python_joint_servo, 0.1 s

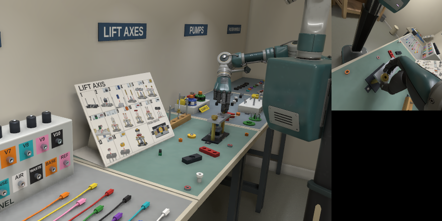R joints 103 41 -113 85 -41 83 77, 492 -126 124, 0 2 -100, -72 70 2, 33, tips 15 23 125, 24 70 126, 6 72 125, -10 41 60, -22 40 55. Torso joints 693. Base. Camera -513 929 504, 78 -57 -27, -58 -82 5
arm.servo_j([1.798, 0.721, -1.964, 1.480, -0.711, 1.445, 1.351])
arm.gripper.move(0.033)
arm.move_thumb(0.015, 0.023, 0.125)
arm.move_index(0.024, 0.070, 0.126)
arm.move_middle(0.006, 0.072, 0.125)
arm.move_ring(-0.010, 0.041, 0.060)
arm.move_little(-0.022, 0.040, 0.055)
torso.move(0.693)
base.move(0.000, 0.000, 0.000)

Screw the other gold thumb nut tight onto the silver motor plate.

arm.servo_j([1.799, 0.563, -1.988, 1.376, -0.779, 1.702, 0.947])
arm.gripper.move(0.032)
arm.move_thumb(0.015, 0.023, 0.124)
arm.move_middle(0.007, 0.070, 0.125)
arm.move_ring(-0.010, 0.040, 0.063)
arm.move_little(-0.022, 0.040, 0.058)
